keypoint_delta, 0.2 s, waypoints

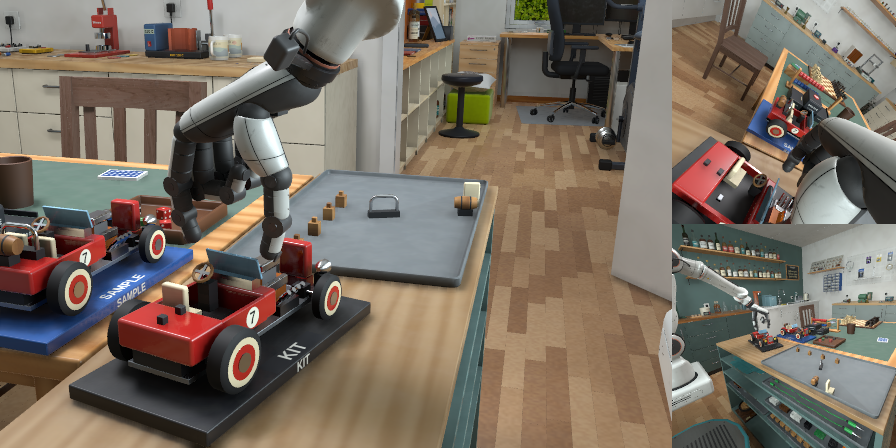R -111 246 749, -1 100 1, -89 -2 45, 51, tips 21 17 177, 21 116 178, 9 62 105, -14 57 94, -30 55 85. Base. Camera 1137, 0 30 95, 100 -1 0

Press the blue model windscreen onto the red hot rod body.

R503518499501499499501500499t500500500i500500500m500500500r500500499l500500500 B500500500
